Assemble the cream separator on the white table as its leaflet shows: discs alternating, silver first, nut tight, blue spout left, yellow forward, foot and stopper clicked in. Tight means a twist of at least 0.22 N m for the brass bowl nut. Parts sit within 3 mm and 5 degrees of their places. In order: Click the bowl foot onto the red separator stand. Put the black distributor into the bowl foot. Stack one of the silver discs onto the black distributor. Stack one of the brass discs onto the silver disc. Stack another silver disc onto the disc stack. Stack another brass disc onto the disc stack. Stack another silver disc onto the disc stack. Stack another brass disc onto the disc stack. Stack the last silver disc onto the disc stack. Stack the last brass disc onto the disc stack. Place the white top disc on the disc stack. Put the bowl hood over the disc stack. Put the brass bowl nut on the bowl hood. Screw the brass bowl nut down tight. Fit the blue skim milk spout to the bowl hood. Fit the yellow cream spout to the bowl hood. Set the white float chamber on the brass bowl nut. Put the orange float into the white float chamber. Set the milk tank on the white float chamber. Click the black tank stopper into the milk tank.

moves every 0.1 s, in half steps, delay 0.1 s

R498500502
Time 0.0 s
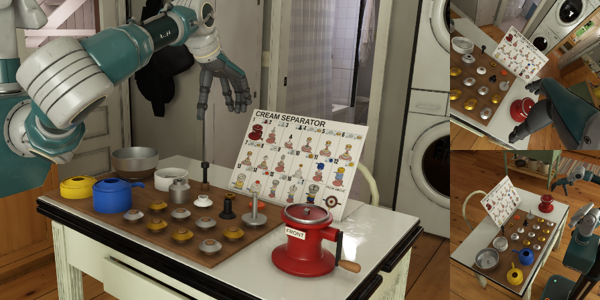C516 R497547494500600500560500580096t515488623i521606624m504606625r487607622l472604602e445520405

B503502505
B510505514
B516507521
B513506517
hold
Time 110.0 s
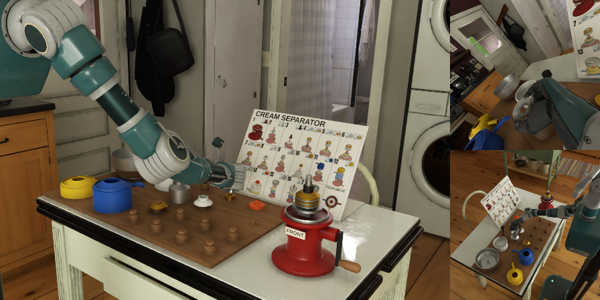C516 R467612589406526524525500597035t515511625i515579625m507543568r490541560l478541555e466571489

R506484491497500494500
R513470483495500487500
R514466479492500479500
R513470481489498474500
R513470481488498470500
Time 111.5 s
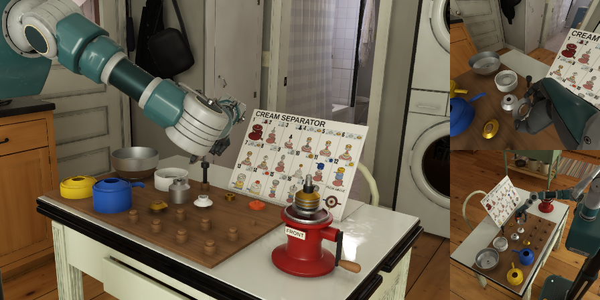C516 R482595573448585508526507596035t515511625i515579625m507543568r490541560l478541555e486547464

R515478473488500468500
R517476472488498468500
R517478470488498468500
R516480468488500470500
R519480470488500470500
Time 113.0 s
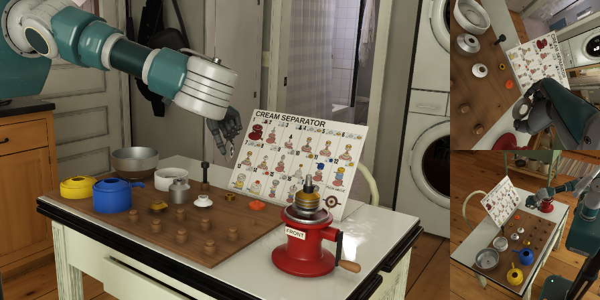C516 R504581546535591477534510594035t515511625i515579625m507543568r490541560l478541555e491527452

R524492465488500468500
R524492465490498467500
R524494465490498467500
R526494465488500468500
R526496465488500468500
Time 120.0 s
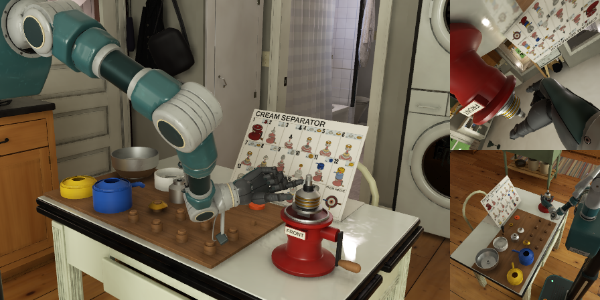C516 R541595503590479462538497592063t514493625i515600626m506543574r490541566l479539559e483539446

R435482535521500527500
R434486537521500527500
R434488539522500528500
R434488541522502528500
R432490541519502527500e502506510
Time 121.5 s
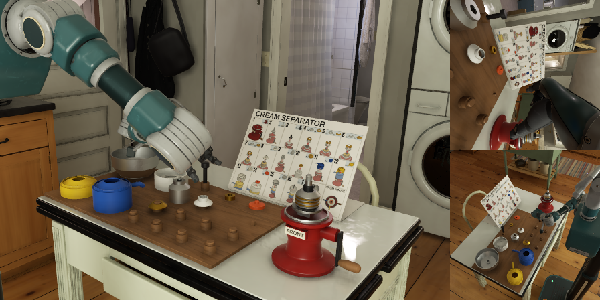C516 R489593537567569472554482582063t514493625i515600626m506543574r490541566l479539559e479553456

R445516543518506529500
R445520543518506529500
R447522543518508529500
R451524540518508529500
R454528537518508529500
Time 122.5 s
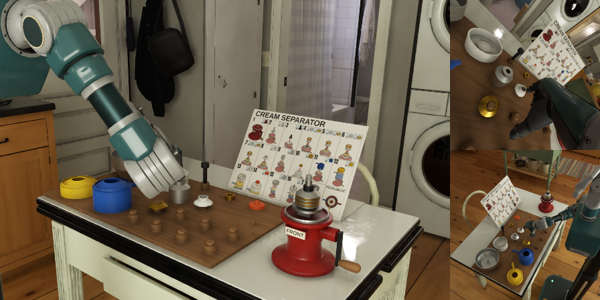C516 R459609561511599495573495568063t514493625i515600626m506543574r490541566l479539559e465570467

R470542524510504519500
R471540520
R475534517
R484524511
R491512504
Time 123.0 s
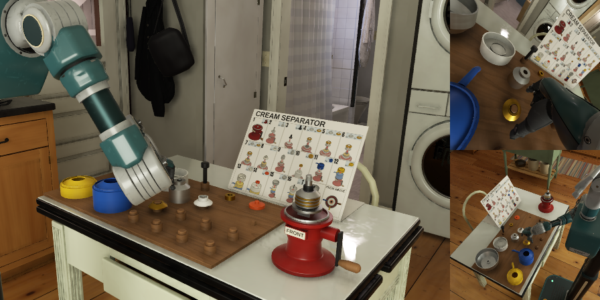C516 R452620567500600500575500566063t514493625i515600626m506543574r490541566l479539559e459575470

R496504501
hold
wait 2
Ri501500500m500500501
Rt501499500i503502500m499501512
Rt501497499i506504499m498515535
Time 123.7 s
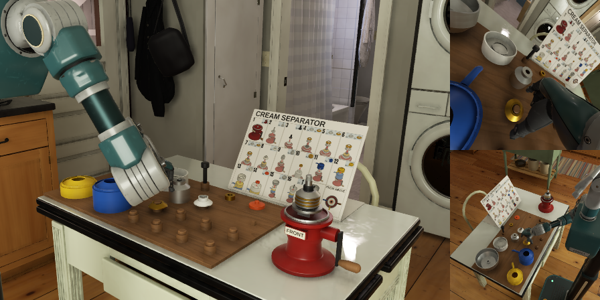C516 R451621567500600500575500566062t514493625i515599626m506543575r490541566l479539559e458576470

Rt500495499i507507499m499537547
Ri506506498m501558537
Rt500497499m502543518
Rm501528502
Rm500512499
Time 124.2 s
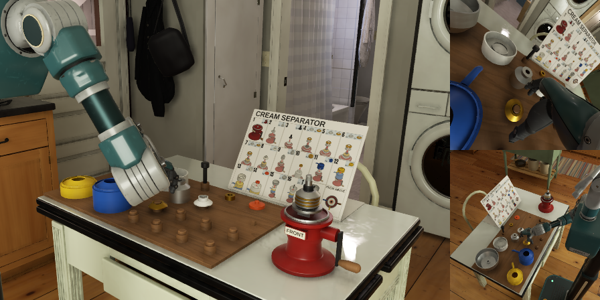C516 R451621567500600500575500566096t515489623i523605624m506597626r490541566l479539559e458576470

hold
hold
hold
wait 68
R498516498t500506501i500496501m500498500
R498532500t500512501i500488501m500493500
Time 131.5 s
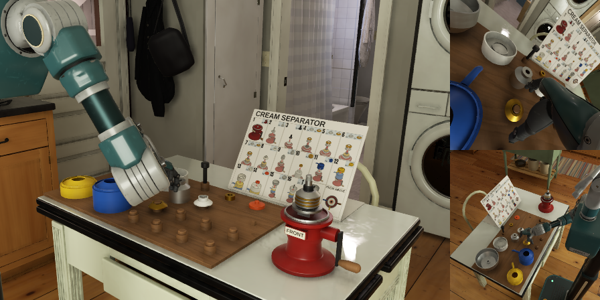C516 R452621567500600500575500566096t515488623i524606624m506606625r490541566l479539559e458576470

R496536501t500516501i500484501m500488500
R498532500t500513500i500486500m500488500e500500498
R498524498t500513500i500487500m500488500
R500516498t500507500i500494500m500488500
R498510498t500507500i500494500m500488500
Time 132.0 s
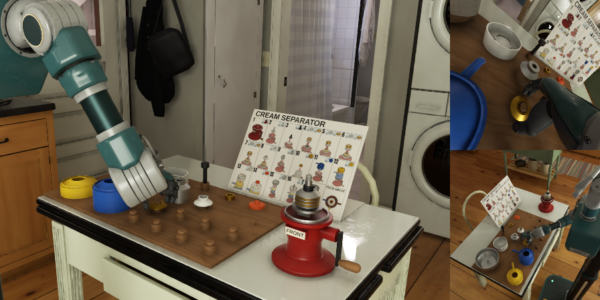C516 R451629567500600500575500567064t515509624i523585625m506590625r490541566l479539559e456577470

Rt500506500i500498500m501500500
Rt500507500i500497500m500503500r500500498l500500498
Rt500499500i500499500m500499500r500500501l501500500
Rt500502500i500497500m500494500r500500499l500500499
Rr500500498l500500498
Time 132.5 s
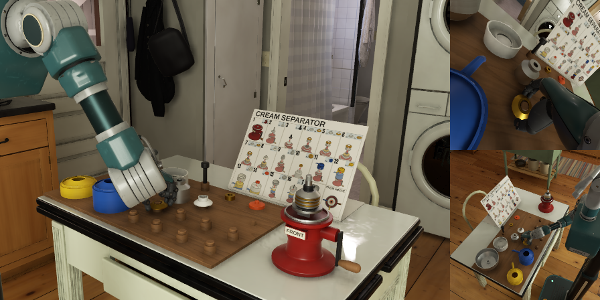C516 R451630567500600500575500566055t515513624i524582625m506585625r490541565l479539559e456577470

hold
Rt500504500i500497500m500498500r500500497l501500498
Rl501501498
Rr500501498
Rt501505500
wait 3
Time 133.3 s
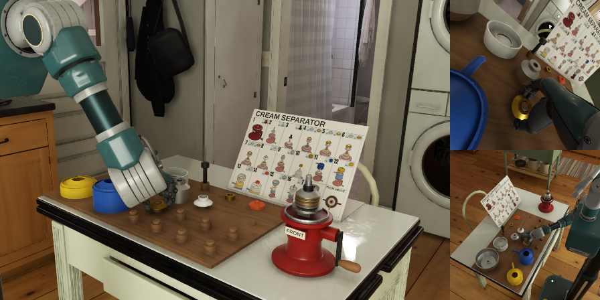C516 R451630567500600500575500566052t515513625i524581625m506581626r490541561l479540555e456577470

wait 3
R496484501
R498468500
R502456498500502500500
R507448493
R523434481500506500500
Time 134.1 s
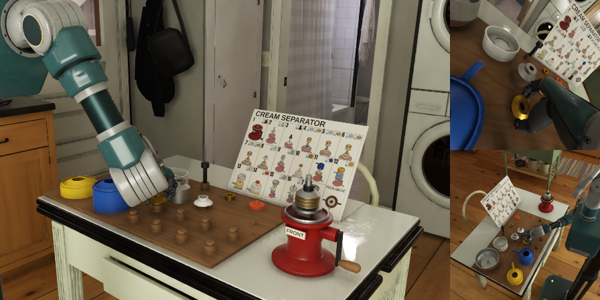C516 R452626567500600500575500566052t515513625i524581625m506581626r490541561l479540555e457576470

R539426468500510500500e537472479
R553424459500512500500
R563428456500514500500
R566434451500516500500
R568438449500518500500
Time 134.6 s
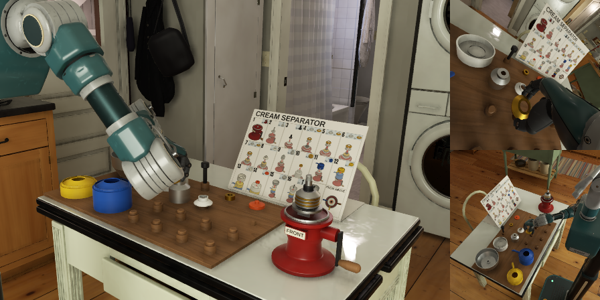C516 R464606558500600500581500559052t515513625i524581625m506581626r490541561l479540555e466569463

R572442448500518500500
R574446447500518500500e538438452
R573448445500518498500
R575450445500518498500
R575452445500518500500
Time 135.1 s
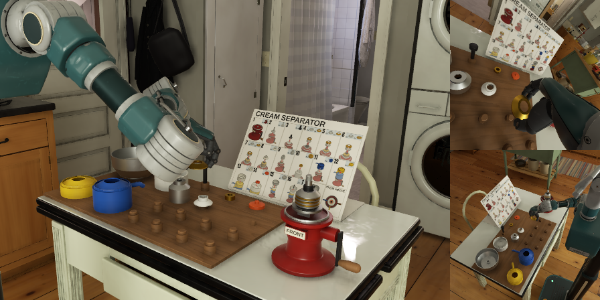C516 R485591544500600501590500544052t515513625i524581625m506581626r490541561l479540555e476554450

R577454445500518500500
R577458443498518498500
R577460443500518498500
R579464444500520500500
R581468442500520500500
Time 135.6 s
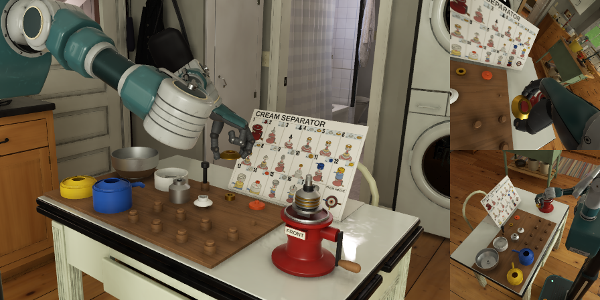C516 R507580528500600500596500528052t515513625i524581625m506581626r490541561l479540555e480534437

R581472442500518498500
R580476440500518498500e482502479
R582482440500520498500e487504486
R584488439500520498500e490506492
R578502440500520500500e493508497
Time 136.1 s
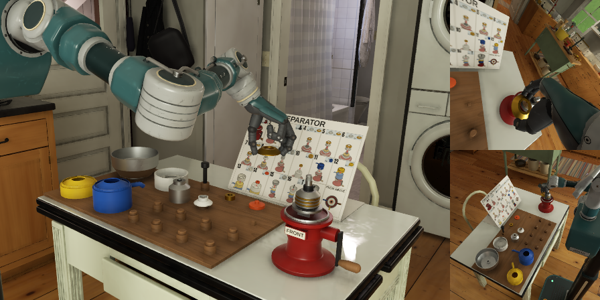C516 R530573512500600500600500510052t515513625i524581625m506581626r490541561l479540555e477531431

R571512446500518500500e498504500
R555522459500514498500e500502502
R537526471499510496500
R519524482500506498500
R509516492
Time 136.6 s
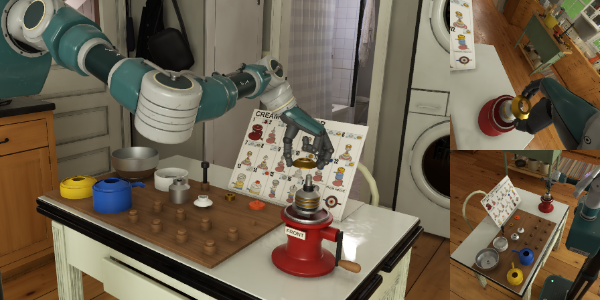C516 R548577499500600500600500495052t515513625i524581625m506581626r490541561l479540555e476532431

R502506498
hold
hold
hold
hold
R498510500498502498500
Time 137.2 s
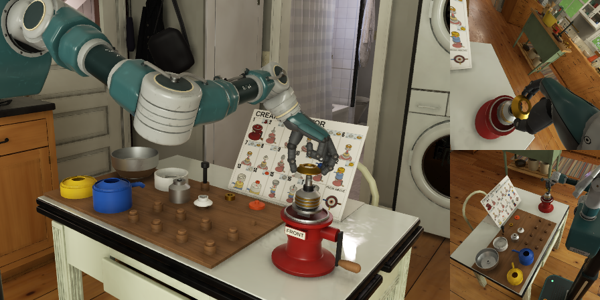C516 R550580498500600500600500494052t515513625i524581625m506581626r490541561l479540555e476532431

R500524500496502499500
R500534500496500501500
R498538498
R498538498
R496534499
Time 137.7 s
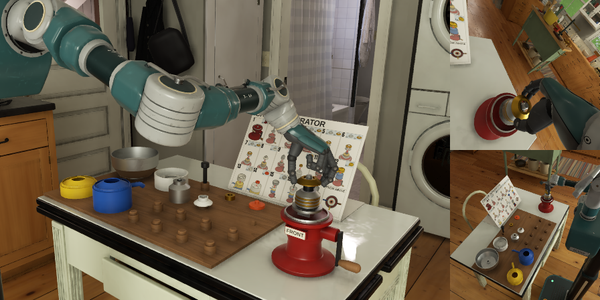C516 R550588498499600498600501494052t515513625i524581625m506581626r490541561l479540555e477533432

R496524501
R498518498e500504502
Re502498500
hold
R496498501
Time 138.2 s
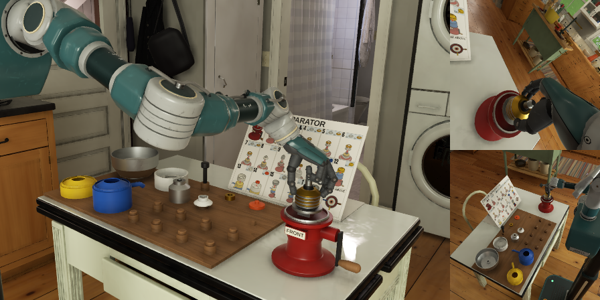C516 R550593498499600498600500494052t515513625i524581625m506581626r490541561l479540555e476535433

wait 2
Rt500503500
R496498499500498500500t500501500i500499500m500499500
Rt500499500i500501500m500501500
R498494500500502500500t500499500i500502500m500502500
R498474500t500498500i500502500m500503500
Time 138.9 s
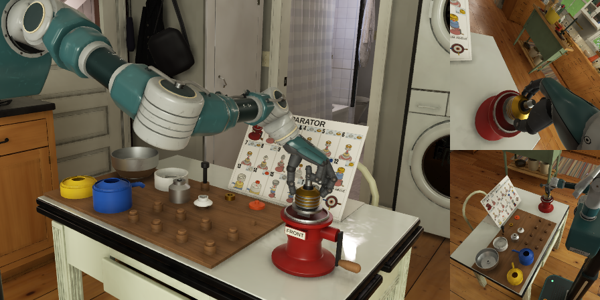C516 R550593498499600498600501495054t515512625i524582625m506582626r490541561l479540555e476535432

R494450503t500497500i500503500m500503500
R488432510500498500500t500494500i500505500m500505500r500500502l500500501
R478426523500494500500i500504500l500499502
R463444540500490500500m500502500l500499503e513476502
R448470559500488500500r500500502
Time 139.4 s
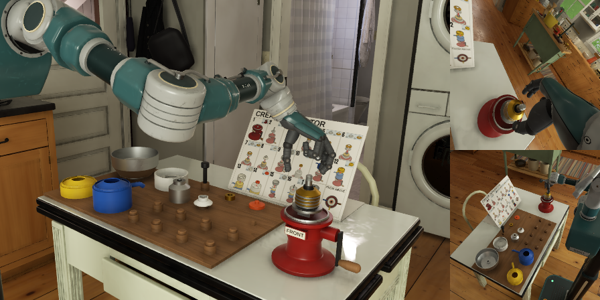C516 R548580500500600498600500496064t515507625i524587625m506587626r490541562l479540556e478531432

R438496571500486500500l500500502
R434518573500486500500r500500502
R434534571500486502500l500500501
R438542571502486502500r500499501
R438548571502486502500
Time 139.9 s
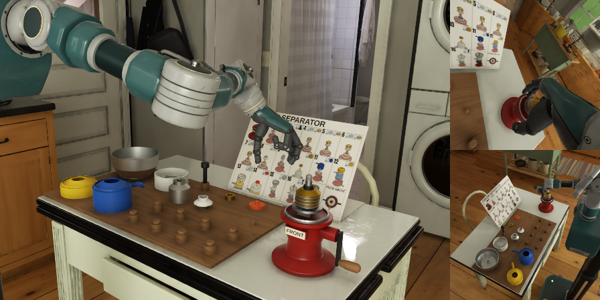C516 R531582520500600498600500510066t515506625i524587625m506587626r490541565l479539559e483528437

R436550569500486500500r500499501
R438552569500486500500
R440554568502486500500
R439554566502486500500
R439554564500486500500
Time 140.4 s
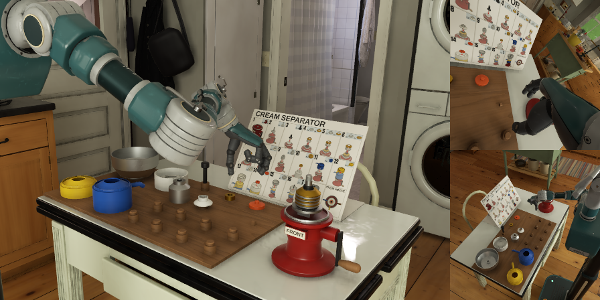C516 R514596540500600499597500523066t515506625i524587625m506587626r491540566l479539559e481547450

R441556566500486500500
R442556568502486500500
R439554566502486500500
R439554564500486500500
R443550564500486500500
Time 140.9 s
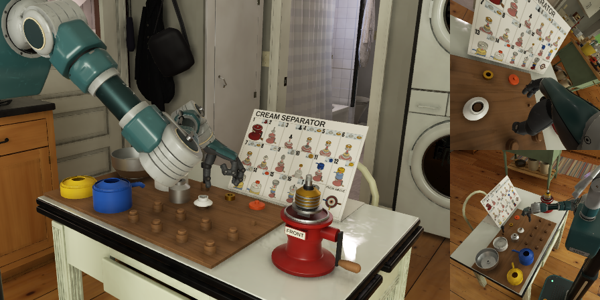C516 R498610559500600499593500536066t515506625i524587625m506587626r491540566l479539559e474563464

R446544561502488500500
R454534549502490500500e483520538
R464526537502492500500
R478516524
R484508513500498500500
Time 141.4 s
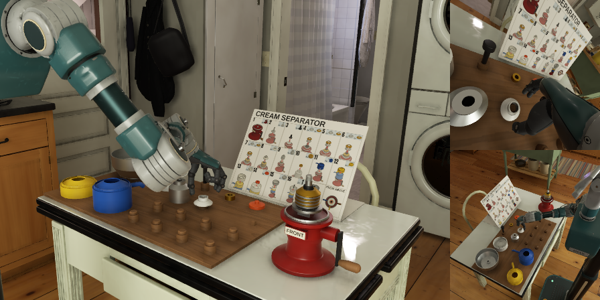C516 R487620572500600500590500544066t515506625i524587625m506587626r491540566l479539559e468570476

R491502506500498500500
hold
hold
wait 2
R500512500t500504500i500494500m500494500
R500524500t500510500i500488500m500489500
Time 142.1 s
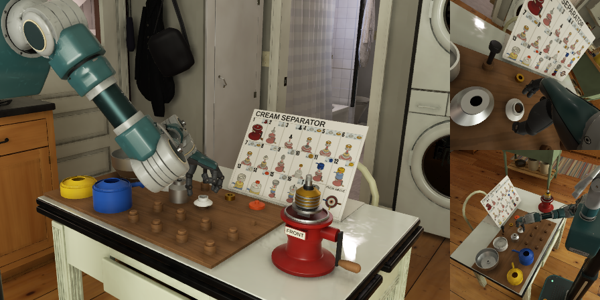C516 R485621574500600500589500546066t515506625i524587625m506587626r491540566l479539559e467571478

R498526500t500510500i500488500m500488500
R498518500t500510500i500488500m500487500
R498510498t500510500i500488500m500487500
Rt500510500i500495500m500494500
Rt500510500i500495500m500495500
